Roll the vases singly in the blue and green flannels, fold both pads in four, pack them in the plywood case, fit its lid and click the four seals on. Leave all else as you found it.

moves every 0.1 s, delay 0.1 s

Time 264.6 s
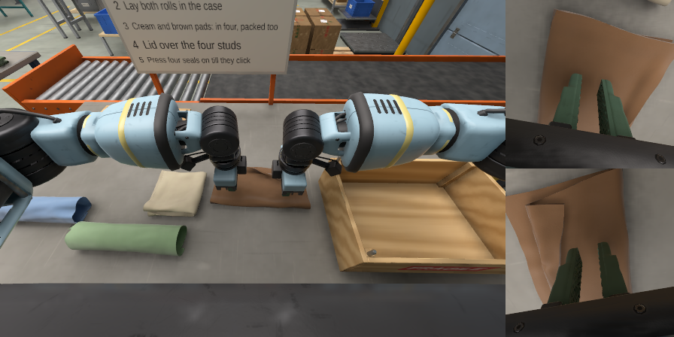C553 R525606315500600508499508400019e599539294 L488607318501600508501492600019e413545296 E500553

hold
R500501500
R501503500
R502505500
R503508501
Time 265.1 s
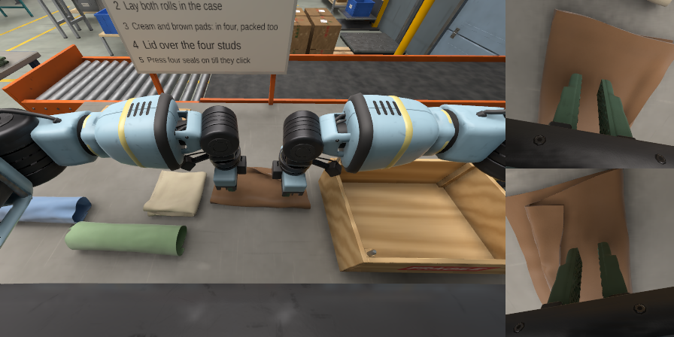C553 R525607315500600508499508400019e599539294 L488607318501600508501492600019e413545296 E500553

R503511501
R503511501
R503509501
R502506500
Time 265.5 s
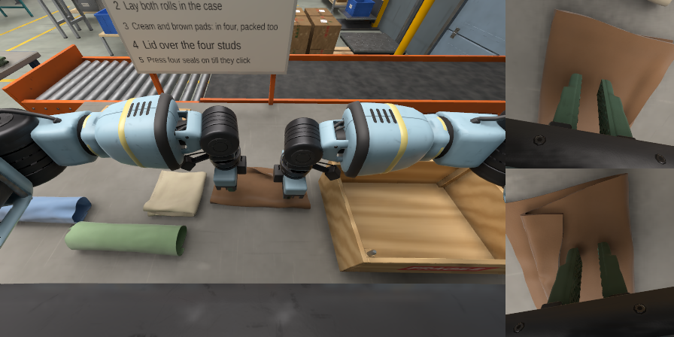C553 R526611316500600508499508400019e600541294 L488607318501600508501492600019e413545296 E500553

R502504500
hold
hold
R500501500
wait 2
R500502500
R500503500
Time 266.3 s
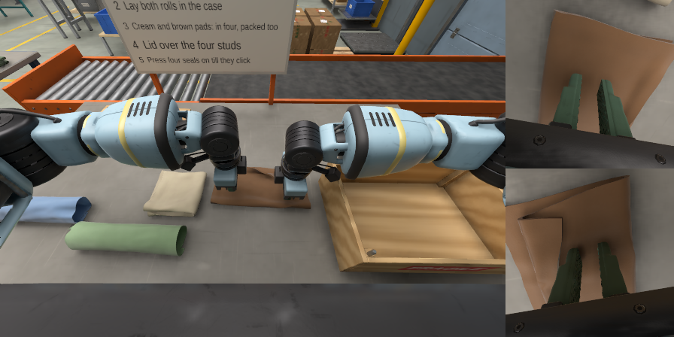C553 R527612316500600508499508400019e601542294 L488607318501600508501492600019e413545296 E500553

R501503500
R501503500
R500504500
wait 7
R501504499501500500500
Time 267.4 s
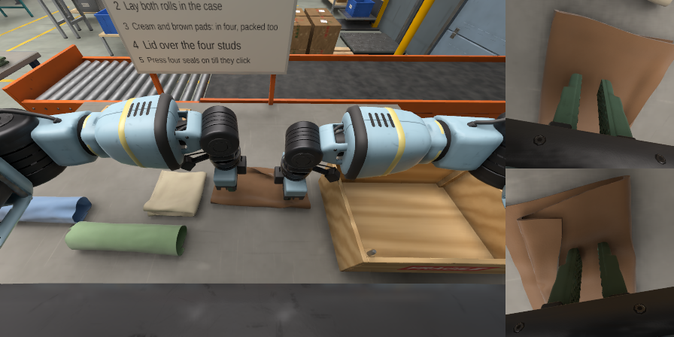C553 R527613316500600508499508400019e600543294 L488607318501600508501492600019e413545296 E500553

R501504500500500500506
R501504501
R500504502498500499509
R500504503498500499500
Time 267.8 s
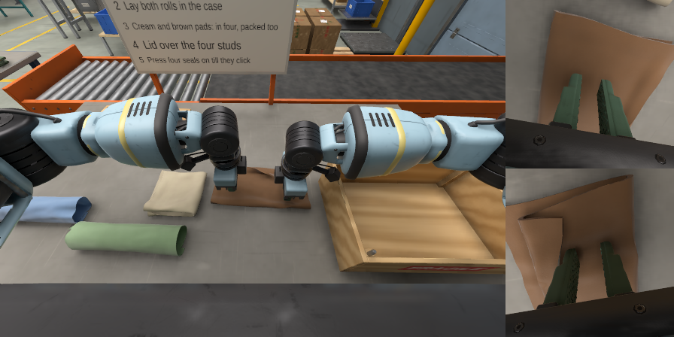C553 R527613316500600508498508400031e601543294 L488607318501600508501492600019e413545296 E500553

R500505504498500500510
R500504506498500500500
R500504505498499500512
R501505507
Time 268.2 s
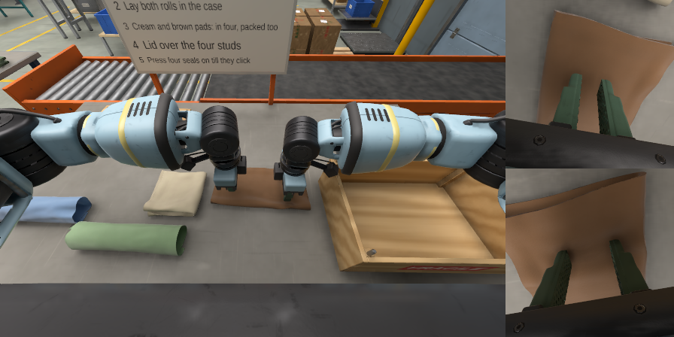C553 R527613318501600504499504400049e599543294 L488607318501600508501492600019e413545296 E500553

R500505506499500500511
R500504507
R500504506499500500512
R500504508
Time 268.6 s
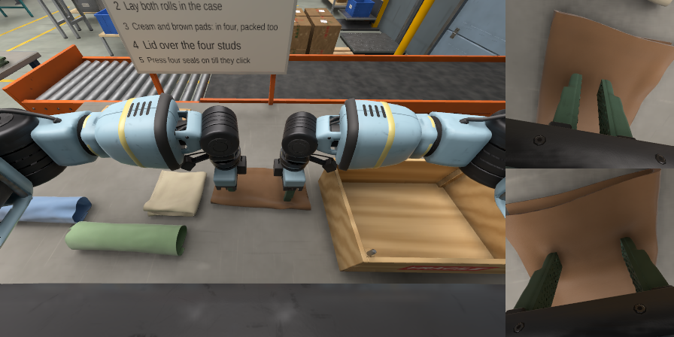C553 R527613322501600502499502400075e598543295 L488607318501600508501492600019e413545296 E500553

R500505506500500500512
R501505507
R500504505500500500511
R500504507500500500500
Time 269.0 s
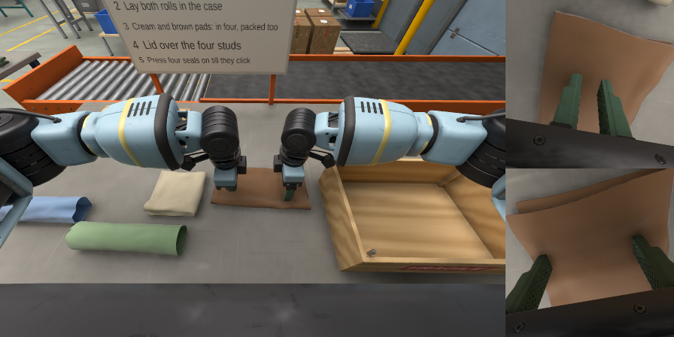C553 R527613324500600502499502400093e598543295 L488606318501600508501492600019e413545296 E500553

R500505505500500500507
R500504505
R500504503
R500505503501500500500
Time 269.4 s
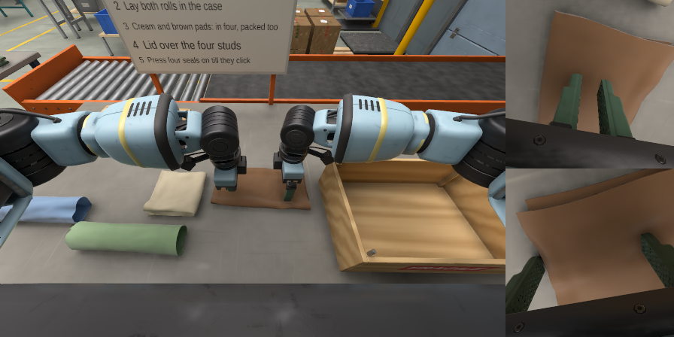C553 R527613326500600500499500400104e597544295 L488606318501600508501492600019e413545296 E500553

hold
hold
hold
R500496501502500500494 L498496500
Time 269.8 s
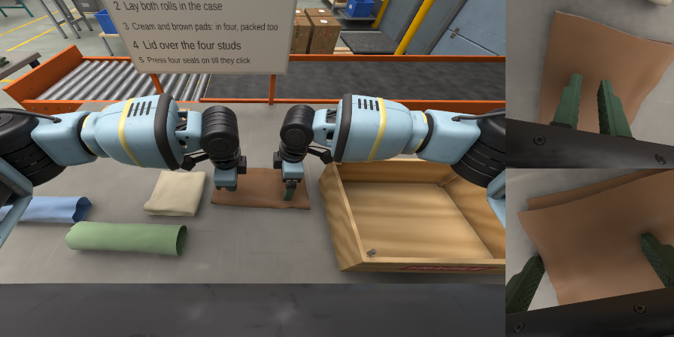C553 R527613326500600500499500400104e596544295 L488606318501600508501492600019e413545296 E500553

R500489501 L495490500500500501504
R500486501502505500500 L491484499
R500487500501510500494 L489481498500500500503
R500490499500513500500 L488482498
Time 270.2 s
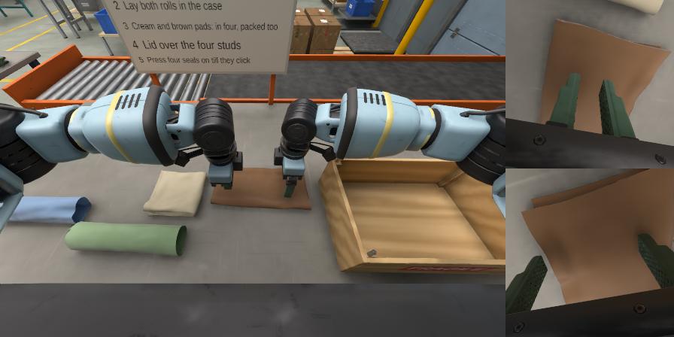C553 R527609326500600501493501400093e597542295 L485601318500600508501492600026e411543296 E500553

R500493499500516500494 L487485498500500500503
R501495498500517500500 L486488497
R501496498501516500494 L486490496499500500503
R501496497501516500500e502496499 L485491496e486492494
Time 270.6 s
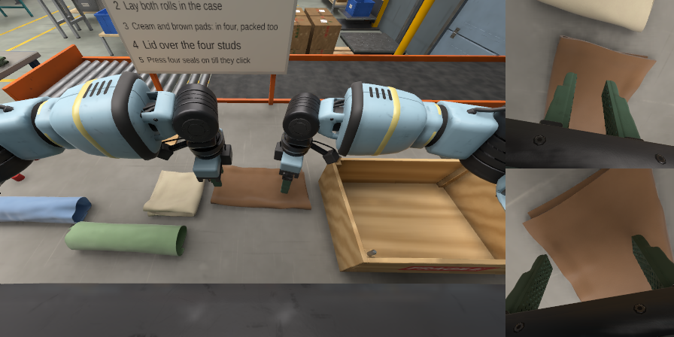C553 R527606325500600501470501405081e598541295 L479595316500600508501492600032e405539293 E500553

R501496497500517500494e503496499 L484491495499500500503
R501497497500517501500e503498499 L483491495499500500500
R501498497500516501494 L483492494499500500503
R502499497500516500500 L483492494499500500500
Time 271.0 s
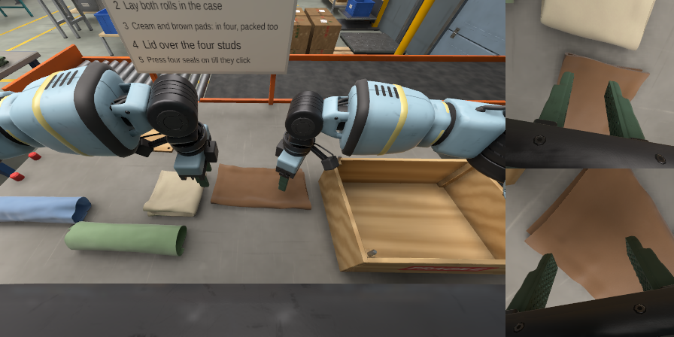C553 R528604324500600502447501415069e599539294 L472591314500600507501493600038e398536290 E500553

R502499498500516500494 L482492494499500501503
R501499498500516500500 L482493494498500501500
R501499497500517500500 L481493493498500500503
R502500497500517500500 L480493493
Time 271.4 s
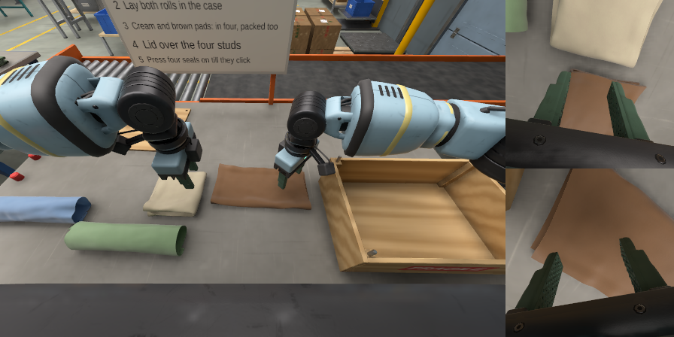C553 R528603323500600502427501431062e600540294 L464587311500600505501495600044e392535286 E500553

R502501498500516500495 L480494492499500500504
R502501499500516500500e502498499 L480495492
R503501499500516500500 L479495491499500500503
R503501498500516500500 L478495491
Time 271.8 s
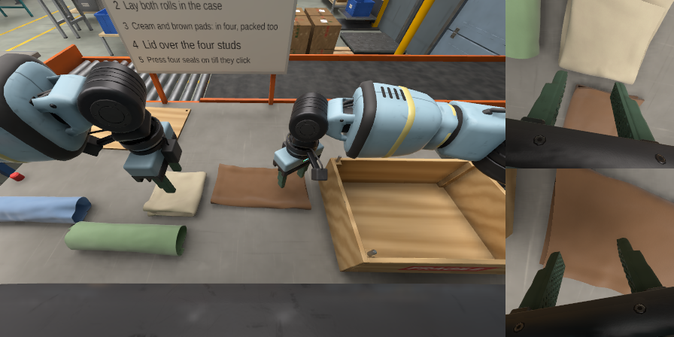C553 R529604322500600501412501452057e601540294 L455585308500600504501496600051e384534280 E500553

R502502498500516500495 L477496491499500500503
R502502498500517500500 L476496491
R502503498500517500500 L476497490499500501503e482496479
R503504498500516500500 L476498489498500501500
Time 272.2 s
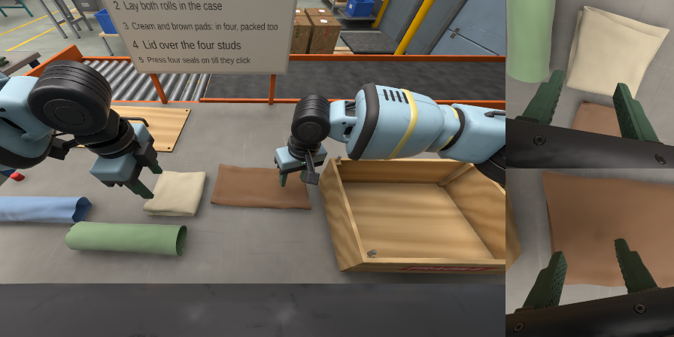C553 R530604321500600501403501476052e602541293 L445583304500600503501497600057e376534271 E500553

R503504499500516501496 L476498489
R502503499500514501500 L478499490
R502502499500511500500 L481500492499500500503
R502502500500509500500 L486500494
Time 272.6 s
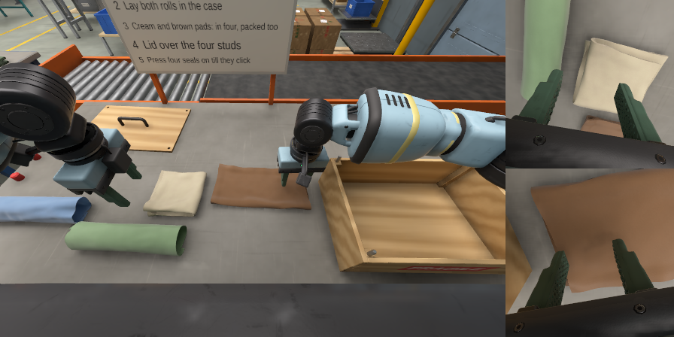C553 R531606321500600501400500498048e604542292 L435582299500600501501499600060e369533261 E500553

R501502500500506500500 L490500496
R501501500500503500500 L495500498
hold
hold
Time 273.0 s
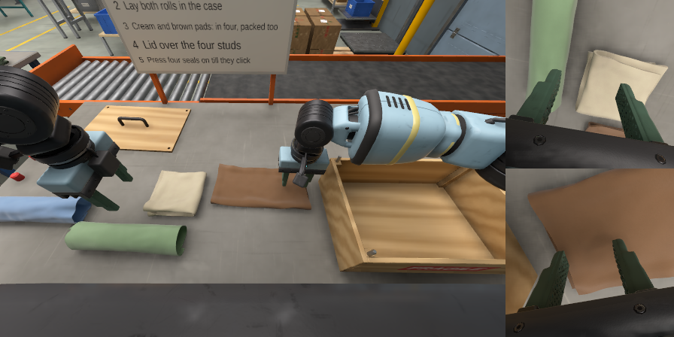C553 R532606321500600501400500507048e604543292 L431582297500600500501500600060e366534257 E500553

hold
R499502500e499497501
R499505500500499500500
R500507501
R500508501500499500500
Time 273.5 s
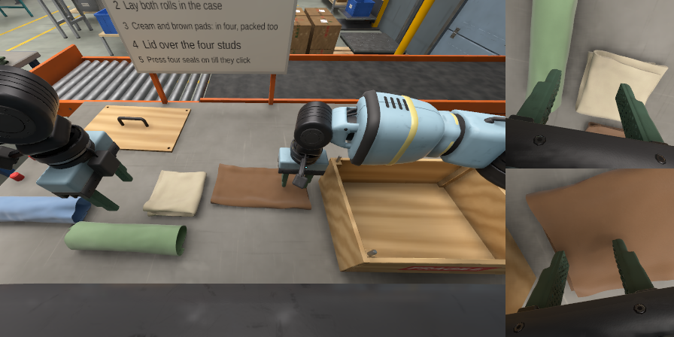C553 R532608321500600501400500506048e604542292 L431582297500600500501500600060e366534257 E500553

R500508501499498499500
R499507500
R499505500
R500503500
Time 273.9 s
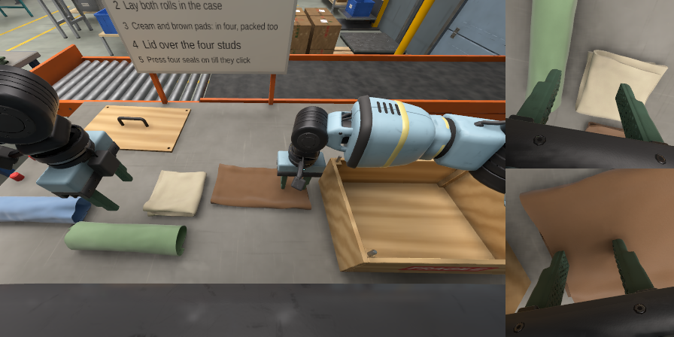C553 R531611321501600500400501504048e603544292 L431582297500600500501500600060e366534257 E500553

R501502500
hold
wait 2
R500501500
R500502500
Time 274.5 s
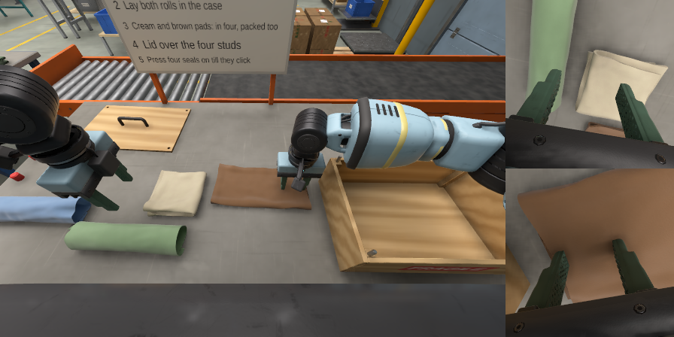C553 R532612321501600500400501504048e603545292 L431582297500600500501500600060e366534257 E500553

R500503500
R500503500
R500503500
hold
R500503500
